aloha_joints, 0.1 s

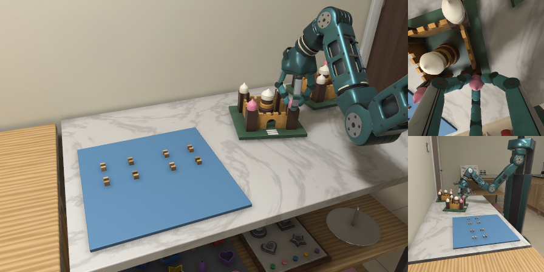R joints 54 34 100 23 -99 153, 399 -374 95, 0 -1 -100, -96 28 0, 23, tips 0 -19 152, 17 10 152, -17 10 152. Torso joints 550. Base. Camera 283 528 514, 34 -78 -52, -92 -40 0
[0.950, 0.593, 1.740, 0.410, -1.733, 2.663, 0.15, 0.000, -0.019, 0.152, 0.017, 0.010, 0.152, -0.017, 0.010, 0.152, 0.550, 0.000, 0.000, 0.000]

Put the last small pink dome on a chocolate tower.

[0.950, 0.593, 1.740, 0.410, -1.733, 2.663, 0.05, 0.000, -0.016, 0.151, 0.013, 0.007, 0.150, -0.014, 0.008, 0.150, 0.550, 0.000, 0.000, 0.000]
